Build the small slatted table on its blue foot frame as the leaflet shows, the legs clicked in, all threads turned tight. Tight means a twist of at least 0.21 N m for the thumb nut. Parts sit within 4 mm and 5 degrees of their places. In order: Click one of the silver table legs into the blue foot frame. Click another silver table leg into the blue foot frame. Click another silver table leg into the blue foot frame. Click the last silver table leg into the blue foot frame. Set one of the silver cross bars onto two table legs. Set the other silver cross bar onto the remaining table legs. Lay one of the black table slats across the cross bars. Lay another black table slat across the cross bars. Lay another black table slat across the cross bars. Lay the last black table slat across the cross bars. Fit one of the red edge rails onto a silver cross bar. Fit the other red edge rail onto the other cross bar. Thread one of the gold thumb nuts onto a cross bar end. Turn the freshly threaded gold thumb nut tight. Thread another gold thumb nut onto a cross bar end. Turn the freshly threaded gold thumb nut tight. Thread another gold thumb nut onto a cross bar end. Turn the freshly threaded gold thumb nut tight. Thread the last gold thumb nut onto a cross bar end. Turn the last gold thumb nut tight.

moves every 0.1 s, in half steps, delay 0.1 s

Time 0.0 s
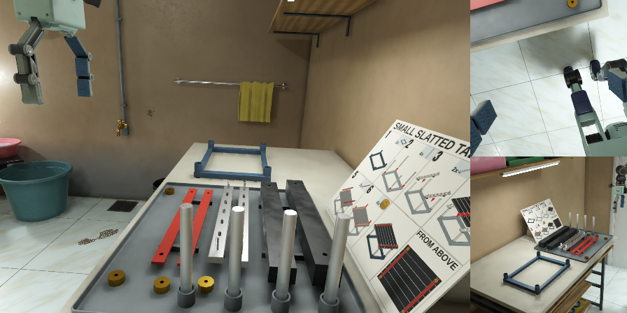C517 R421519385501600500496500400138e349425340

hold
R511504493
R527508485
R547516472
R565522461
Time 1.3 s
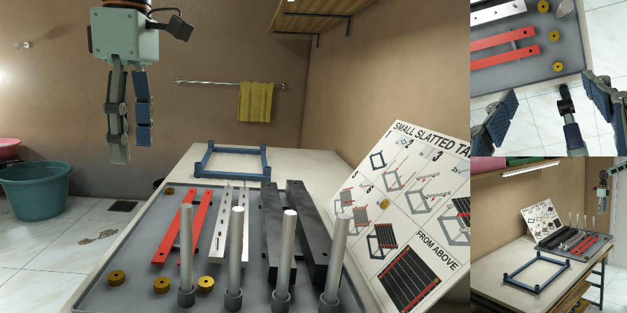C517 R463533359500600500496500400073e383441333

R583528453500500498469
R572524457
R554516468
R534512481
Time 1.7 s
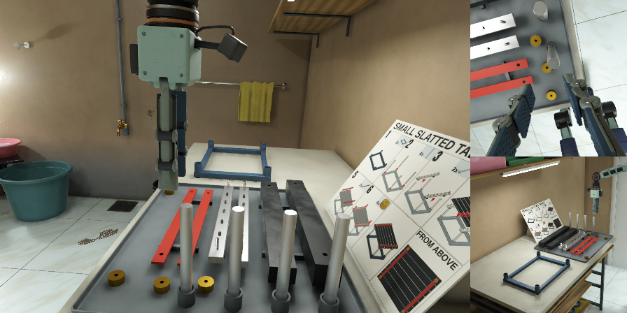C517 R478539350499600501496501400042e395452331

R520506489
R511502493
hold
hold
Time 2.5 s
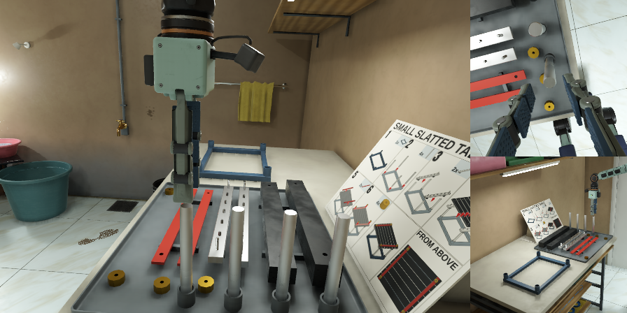C517 R482543348500600500496500400042e398455330

R498556499e510512491
R500550500e511514493
R502538500e510512498
R500526500e506506499
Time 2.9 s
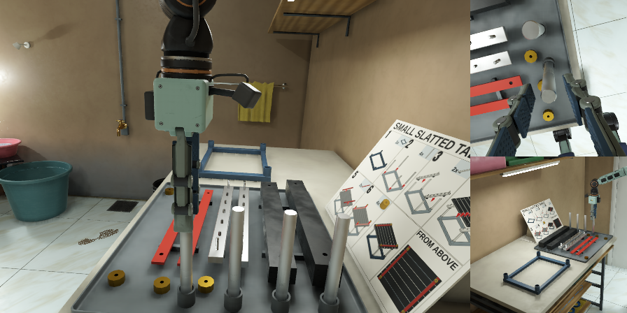C517 R482553348501600500497500400042e400457329

R498516500e504504499
R500508500e502502500
Re500500500
hold
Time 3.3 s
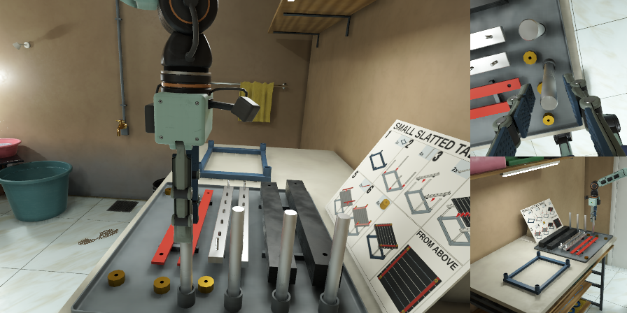C517 R482556348501600500497500400042e400458329

hold
R500500500498500500466
hold
hold
hold
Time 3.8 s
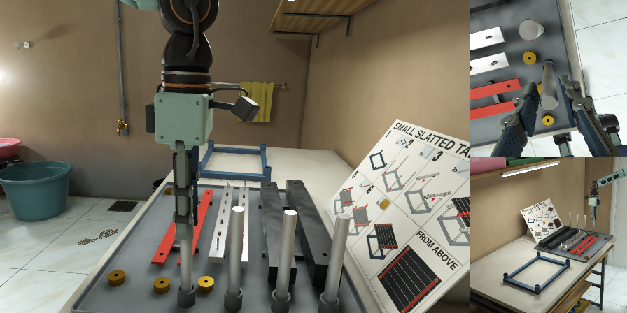C517 R482556348501600499497499400019e400458329

hold
hold
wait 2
R500478500
R500456500
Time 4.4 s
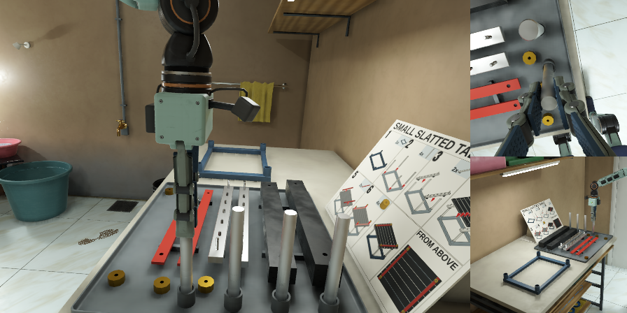C517 R482556348501600499497499400018e400458329

R500434500
R500430500
R500440500
R500460500
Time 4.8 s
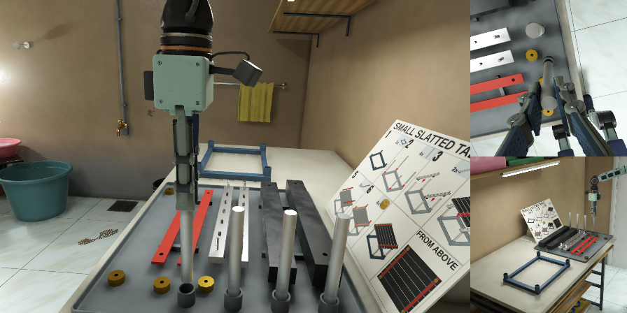C517 R482542348501600499496499400018e397454330

R500478500
R500490500
R500496500
hold
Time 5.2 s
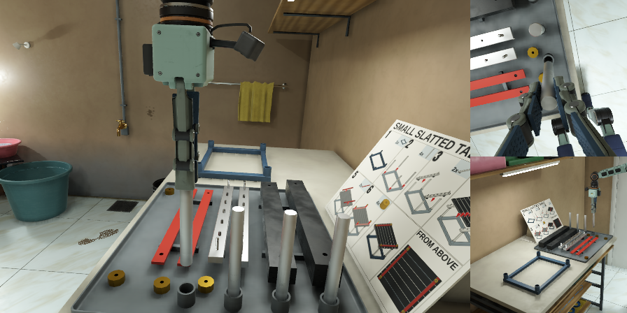C517 R481537348501600499497499400018e396453330

hold
B500501500
B502503500
B504506500
B507510500
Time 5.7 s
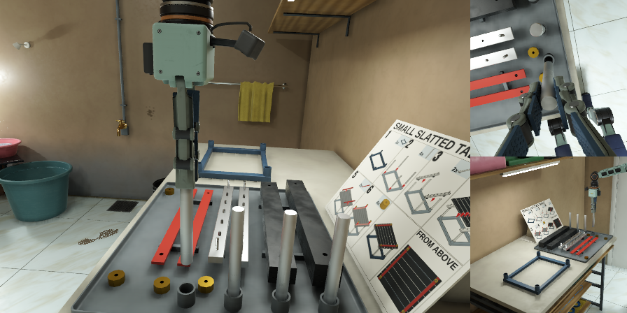C517 R482537348501600499497499400018e397453331

B509514500
B510517500
B512520500
B514523500
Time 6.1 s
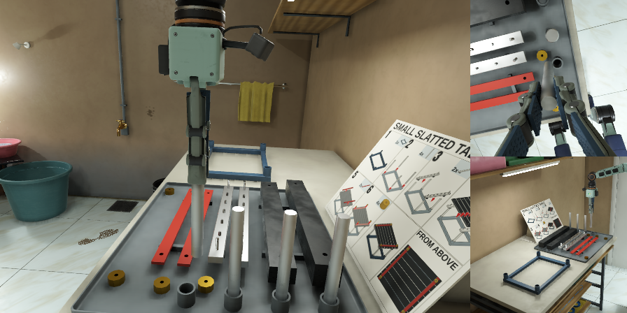C517 R486537355501600499497499400018e402453339

B516526500
B518528500
B519530500
B520533500
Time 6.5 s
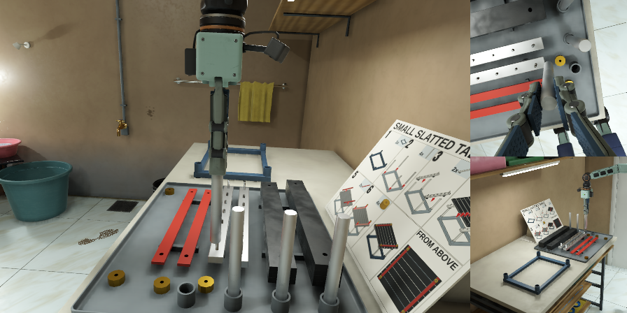C517 R494537366501600499497499400018e410453350

R500500502 B521534500
B523536500
B523537499
B523538499
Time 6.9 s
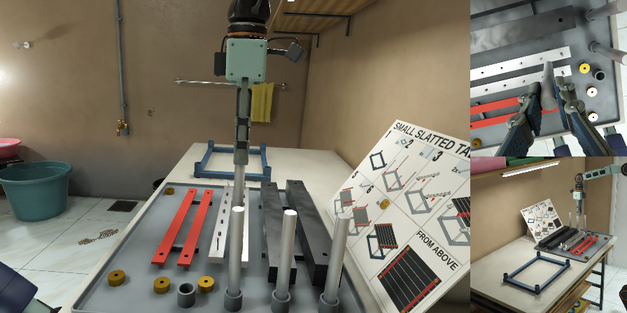C517 R504537381501600499497499400018e420453365

B524539500
B524539500
B524539500
B524539500
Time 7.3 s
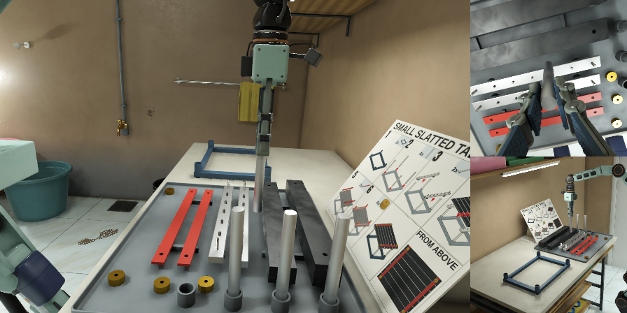C517 R515537397501600499496499400018e432453382

B524538500
B523537500
B522536500
B521534500
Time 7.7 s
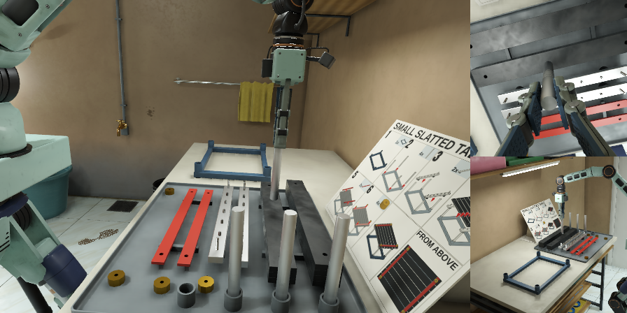C517 R526537413501600499496499400018e443453398

B520532500
B519530500
B518528500
B516526500
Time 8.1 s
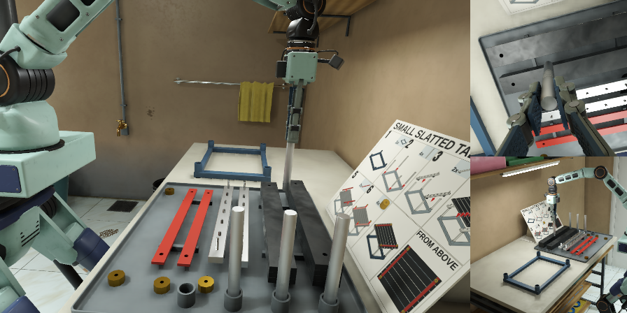C517 R536537427501600499496499400018e452453411

B514523500
B512520500
B511517500
B508513499
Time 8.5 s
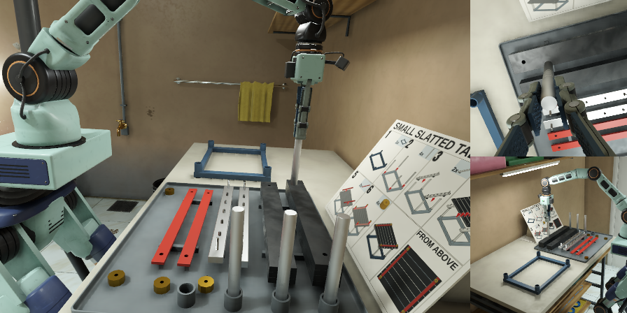C517 R542537436501600499496499400018e458453419

B506510499
B504507500
hold
hold
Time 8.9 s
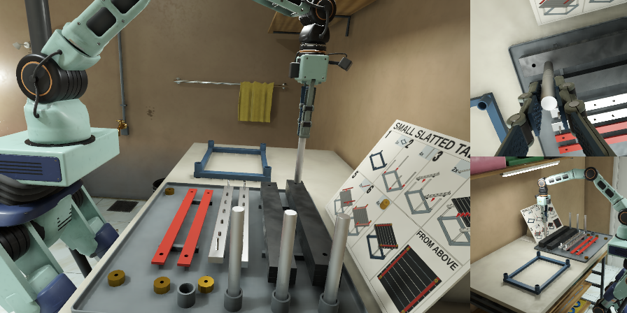C517 R545537439501600499496499400018e459453422

hold
hold
hold
R500480500
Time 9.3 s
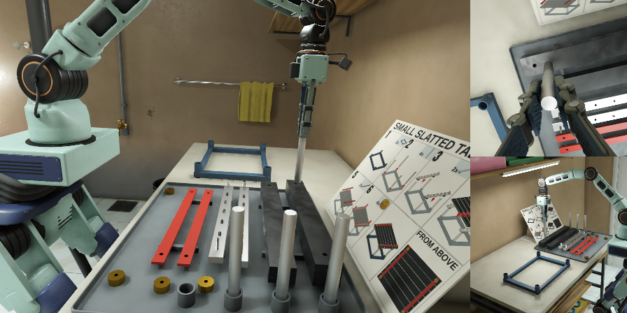C517 R545537440501600499496499400018e459453422

R499460502
R493456520
R488468544
R481488573
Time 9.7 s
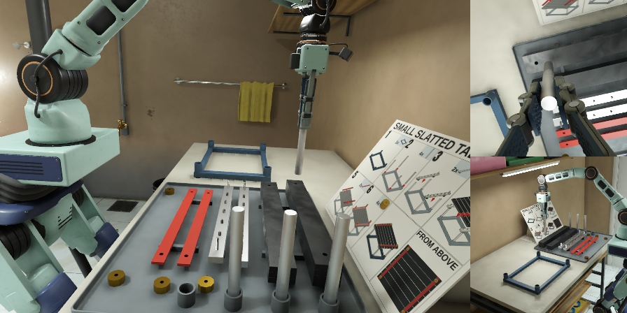C517 R544530442501600499496499400018e458451425

R474508593
R469520600
R467522601
R469520600
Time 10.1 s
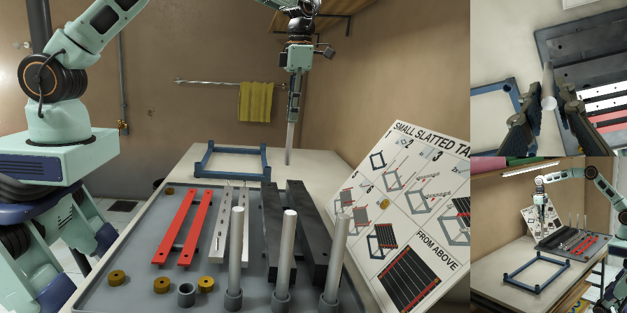C517 R538532462501600499496499400018e456450433

R470520602
R472522594502498500500
R477522580
R484522551
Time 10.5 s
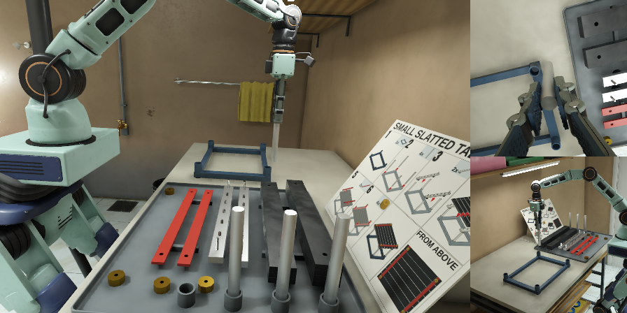C517 R532536481501600499497499400018e456450440

R492522527
R498518509
R500510500
hold
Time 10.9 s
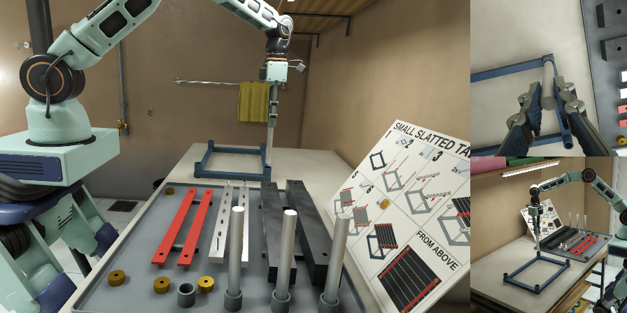C517 R530541489501600500497500400018e457452444

hold
hold
R500512500
R500526500
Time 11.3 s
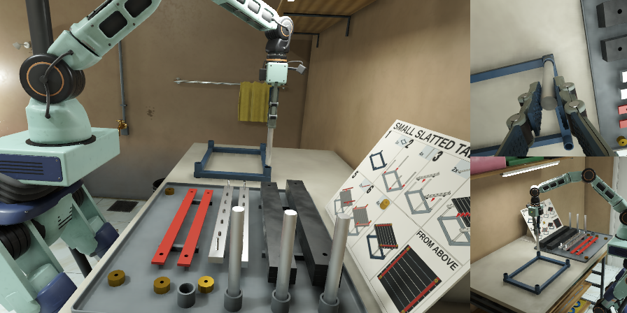C517 R530542489501600500497500400018e457452444

R500534500
R498532500e512510497
R500532500
R500532500
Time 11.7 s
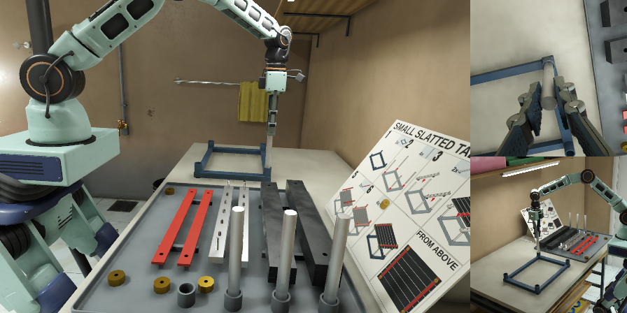C517 R530549489501600500497500400018e459454444

R500530500
R498524500
R500524500
R500520500
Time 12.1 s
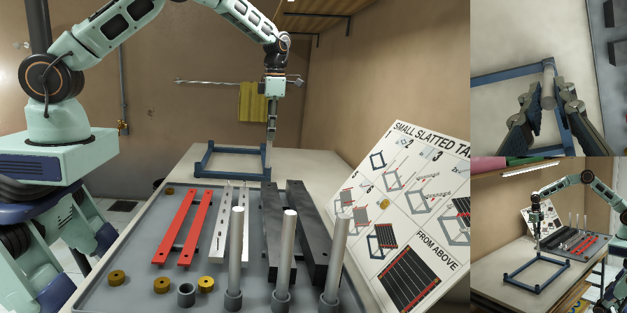C517 R530552489502600500497500400018e460455444

R500504500
R500492500
R500488500
hold
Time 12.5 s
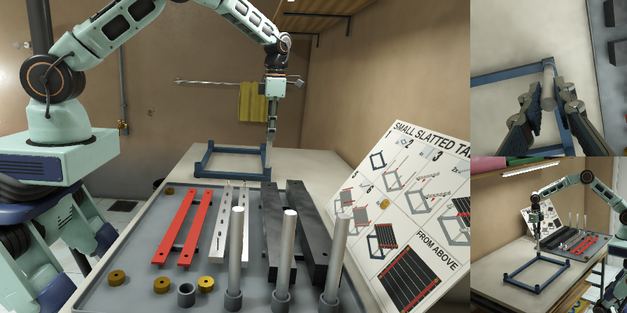C517 R530552489501600500497500400018e459455444

hold
R500494500
R500500500500500500524
hold
hold
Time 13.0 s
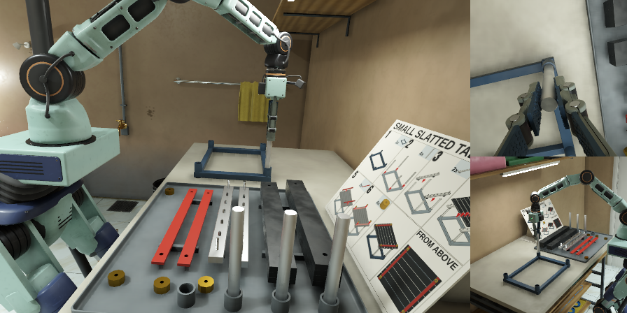C517 R531551489501600500497500400023e460455444

hold
hold
hold
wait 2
R500486500
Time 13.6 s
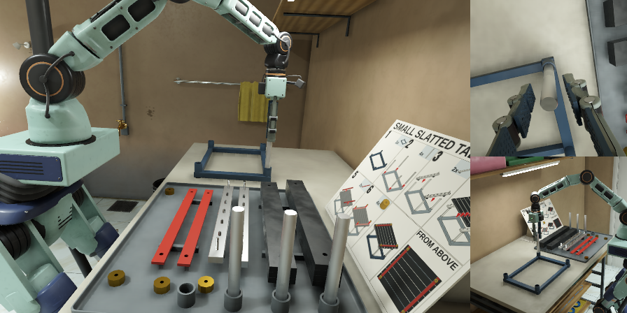C517 R530551489501600500497500400042e460455444

R500468500
R500454500
R500450500
R500458500
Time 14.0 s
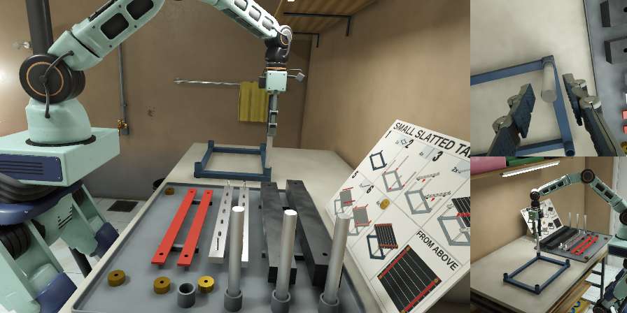C517 R530546489501600500497500400042e458453444

R498474500
R500488502
hold
hold
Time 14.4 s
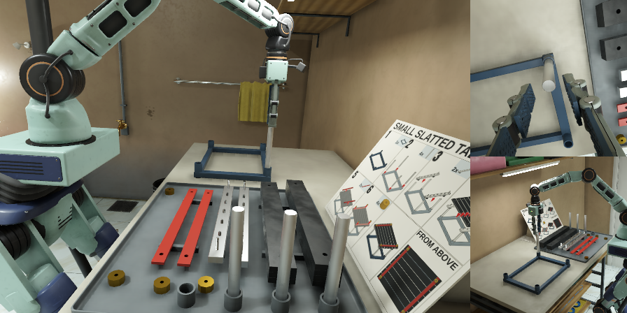C517 R530539489501600500497500400042e457452444

hold
R500502498
Re503496497
R500502500e506488499
Re508480500
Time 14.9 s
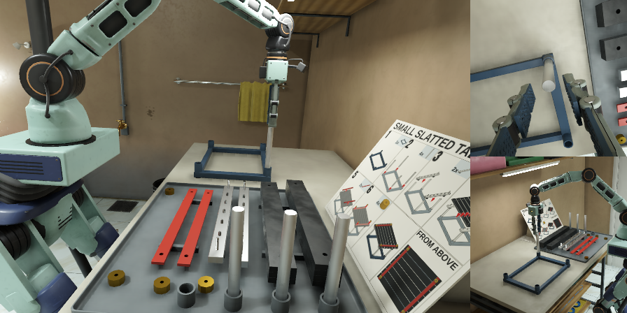C517 R530539489501600500497500400042e457451443

R500502500e509476502
Re509474502
Re509472502
Re509472502
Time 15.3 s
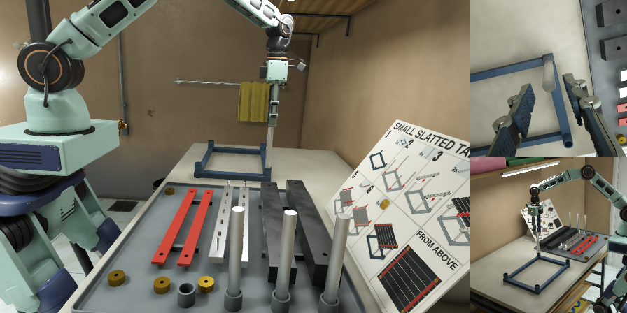C517 R530539489501600500497500400042e459445444

Re509474502
R498500500e507478502
R500498500e504484501
Re502490500
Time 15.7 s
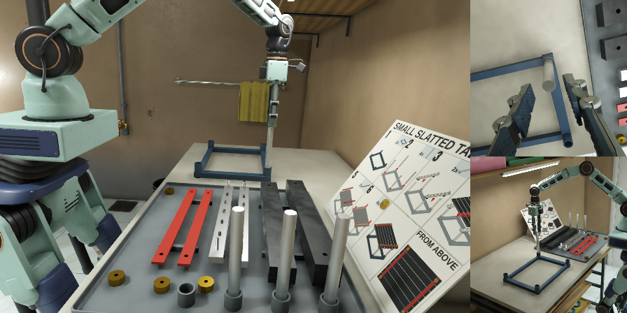C517 R530539489501600500497500400042e461440444

hold
hold
hold
R500498500
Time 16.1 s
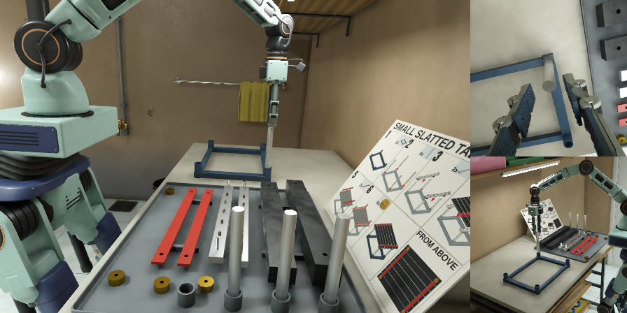C517 R530539489501600500497500400042e461440444

hold
R501498494
R500496475
R503494452
R504494425
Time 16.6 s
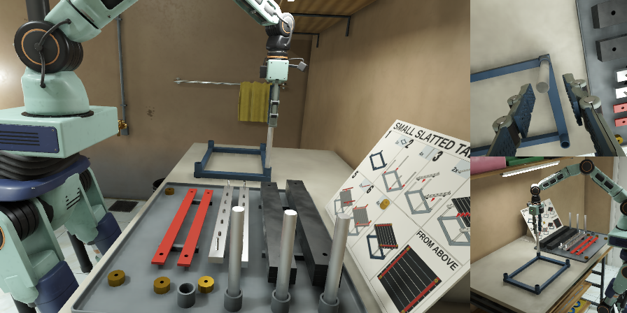C517 R530539485501600500497500400042e460439443

R506498400
R507500379
R508500372
R507500371
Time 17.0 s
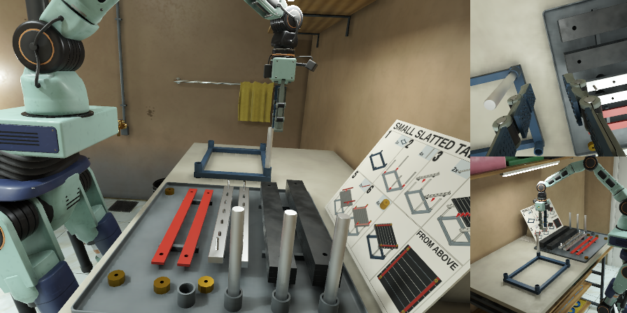C517 R532538459501600500497500400042e457433429

R507500369
R508500366e491498438
R508500366e493502438
R507502371e494506444
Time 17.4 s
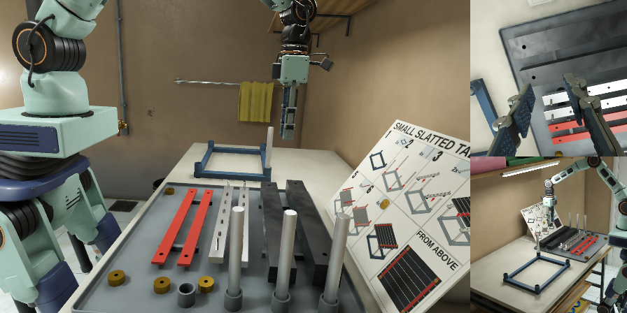C517 R533538430501600500497500400042e454432416

R507502369e497508445
R507502371
R509500368
R507502371
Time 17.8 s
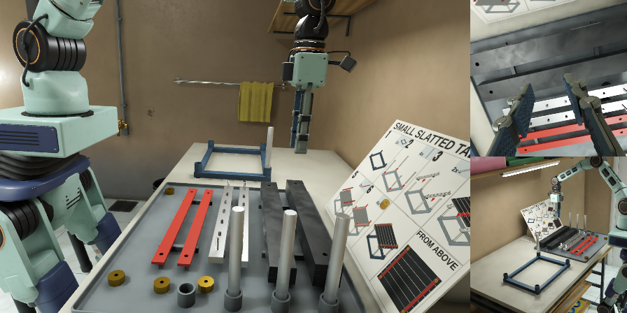C517 R535539402501600500497500400042e454435404

R509500368
R509502368
R507502369
R507502369
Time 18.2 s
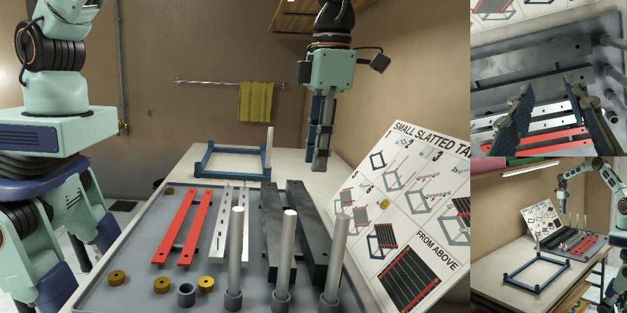C517 R536539372500600500497500400042e455442392

R509502378
R507502395
R505502419
R505500443
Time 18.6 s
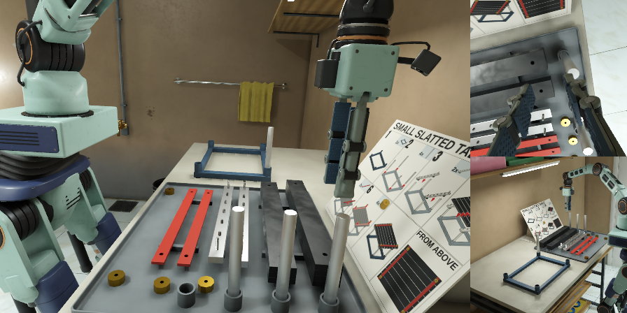C517 R537539350500600500497500400042e458453383

R503500464
R502500483
R500500492
hold
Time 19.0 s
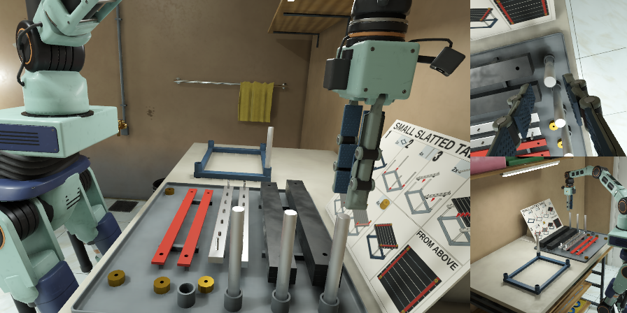C517 R537539344501600500497500400042e459457382

hold
hold
R500514502
R499532502
R498552500
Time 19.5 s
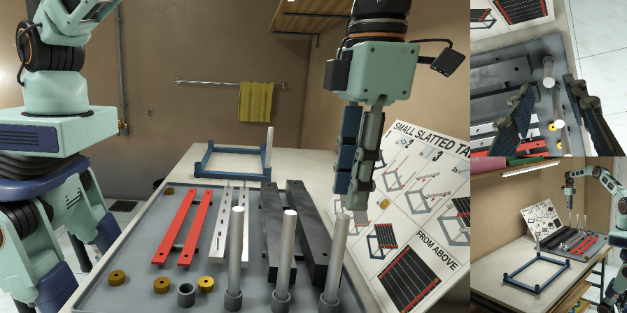C517 R537541344501600499497499400042e459457381

R498558499
R500550500e505520488
R500536500
R500526500500500500500
